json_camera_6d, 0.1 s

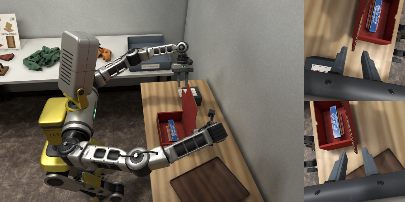R 214 158 971, -7 22 97, 99 -6 8, 31. L 176 -94 1243, 4 97 25, -99 6 -9, 30. Base. Camera 993, 1 -74 -67
{"right": {"position": [0.214, 0.158, 0.971], "rotation": [-0.078, -0.973, 0.218, 0.995, -0.062, 0.082], "gripper": 0.031}, "left": {"position": [0.176, -0.094, 1.243], "rotation": [0.102, 0.250, -0.963, -0.994, 0.063, -0.089], "gripper": 0.030}, "base": [0.000, 0.000, 0.000]}

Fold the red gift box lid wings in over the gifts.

{"right": {"position": [0.212, 0.163, 0.993], "rotation": [-0.077, -0.972, 0.221, 0.995, -0.061, 0.079], "gripper": 0.031}, "left": {"position": [0.177, -0.072, 1.248], "rotation": [0.102, 0.250, -0.963, -0.994, 0.063, -0.089], "gripper": 0.030}, "base": [0.000, 0.000, 0.000]}
